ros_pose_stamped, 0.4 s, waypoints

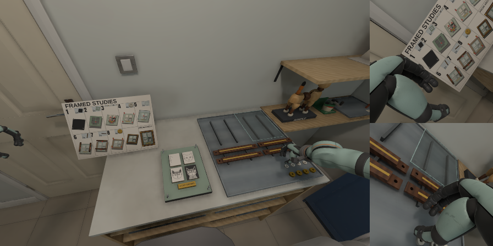R 348 -553 91, 0 1 -100, 95 -31 0, 26, tips 13 20 104, 20 59 106, 5 58 105. L 440 446 312, 0 0 -100, -97 25 0, 30, tips 12 -18 104, 17 -61 105, 4 -61 105. Base. Head -12 42. Camera 82 -17 667, 71 -15 -69, -20 -98 0
right_pose: {position: {x: 0.3478, y: -0.5530, z: 0.0914}, orientation: {x: -0.808, y: -0.588, z: -0.004, w: 0.005}}
right_gripper: {position: 0.0261}
right_thumb: {thumb_x: 0.0125, thumb_y: 0.0200, thumb_z: 0.1042}
right_index: {index_x: 0.0205, index_y: 0.0591, index_z: 0.1056}
right_middle: {middle_x: 0.0054, middle_y: 0.0583, middle_z: 0.1051}
left_pose: {position: {x: 0.4395, y: 0.4463, z: 0.3120}, orientation: {x: 0.614, y: -0.789, z: -0.001, w: 0.000}}
left_gripper: {position: 0.0304}
left_thumb: {thumb_x: 0.0124, thumb_y: -0.0177, thumb_z: 0.1042}
left_index: {index_x: 0.0174, index_y: -0.0605, index_z: 0.1053}
left_middle: {middle_x: 0.0038, middle_y: -0.0608, middle_z: 0.1052}
base: {forward: 0.0000, left: 0.0000, turn_left: 0.000}
head: {pan: -0.201, tilt: 0.742}

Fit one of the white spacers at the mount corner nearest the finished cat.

right_pose: {position: {x: 0.3421, y: -0.5998, z: 0.0589}, orientation: {x: -0.866, y: -0.501, z: 0.000, w: 0.001}}
right_thumb: {thumb_x: 0.0125, thumb_y: 0.0197, thumb_z: 0.1043}
right_middle: {middle_x: 0.0057, middle_y: 0.0574, middle_z: 0.1044}
left_pose: {position: {x: 0.4396, y: 0.4464, z: 0.3119}, orientation: {x: 0.614, y: -0.789, z: -0.001, w: 0.001}}
left_gripper: {position: 0.0307}
left_index: {index_x: 0.0173, index_y: -0.0604, index_z: 0.1053}
base: {forward: 0.0000, left: 0.0002, turn_left: 0.000}
